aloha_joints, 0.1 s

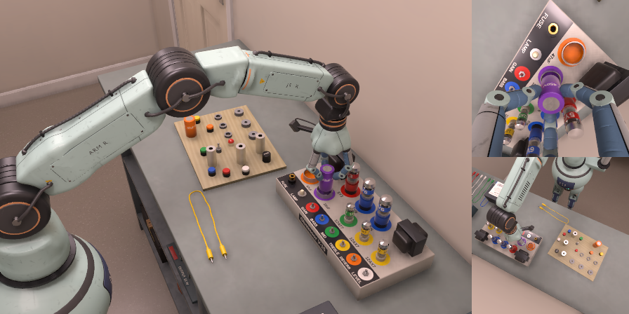R joints 7 53 54 1 68 -13, 655 -81 128, 1 0 -100, 100 9 1, 29, tips 0 -22 146, 21 12 146, -19 11 146. Torso joints 308. Base. Camera 84 -777 951, 32 68 -66, 89 -46 -4
[0.125, 0.917, 0.946, 0.019, 1.181, -0.219, 0.20, 0.000, -0.022, 0.146, 0.021, 0.012, 0.146, -0.019, 0.011, 0.146, 0.308, 0.000, 0.000, 0.000]

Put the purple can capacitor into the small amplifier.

[0.123, 0.917, 0.950, 0.018, 1.176, -0.217, 0.10, 0.000, -0.007, 0.139, 0.001, -0.001, 0.135, -0.001, 0.001, 0.136, 0.308, 0.000, 0.000, 0.000]
